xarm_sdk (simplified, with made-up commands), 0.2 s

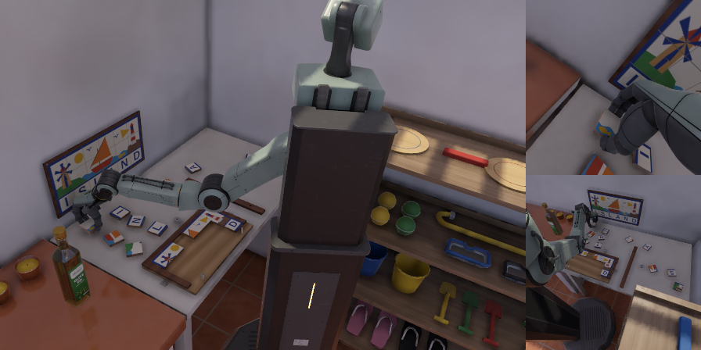R 196 749 51, 0 0 -100, 55 84 0, 51, tips 19 20 149, 30 90 150, 8 90 150, -13 49 70. Base. Camera -949 225 1145, 81 -6 -59, -1 -100 8
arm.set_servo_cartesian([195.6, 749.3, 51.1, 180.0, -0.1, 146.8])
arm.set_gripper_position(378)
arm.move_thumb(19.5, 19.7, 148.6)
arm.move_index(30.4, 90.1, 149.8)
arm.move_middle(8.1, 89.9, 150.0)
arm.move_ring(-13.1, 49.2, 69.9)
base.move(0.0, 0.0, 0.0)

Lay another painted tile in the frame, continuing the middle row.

arm.set_servo_cartesian([207.0, 725.3, 72.8, 180.2, -0.1, 146.8])
arm.set_gripper_position(270)
arm.move_thumb(20.3, 32.2, 146.9)
arm.move_index(29.7, 83.2, 148.8)
arm.move_middle(8.0, 83.2, 147.8)
arm.move_ring(-14.1, 50.2, 67.9)
